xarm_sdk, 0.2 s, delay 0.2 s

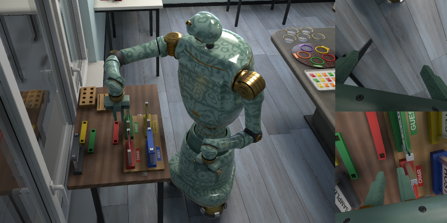R 534 -158 946, 1 1 -100, -79 62 0, 22. L 318 233 685, 0 0 -100, -18 98 0, 110. Base. Camera 1183 825 2029, -52 -53 -67, -72 69 2
right.set_servo_cartesian([533.5, -158.3, 945.5, 179.9, 0.8, -128.3])
right.set_gripper_position(170)
left.set_servo_cartesian([317.5, 233.5, 685.0, 179.8, 0.1, -169.7])
left.set_gripper_position(850)
base.move(0.0, 0.0, 0.0)

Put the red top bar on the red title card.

right.set_servo_cartesian([519.6, -221.1, 885.0, 179.7, 0.3, -129.1])
right.set_gripper_position(300)
left.set_servo_cartesian([317.4, 233.4, 685.2, 179.8, 0.1, -169.7])
base.move(-0.1, -0.1, 0.0)
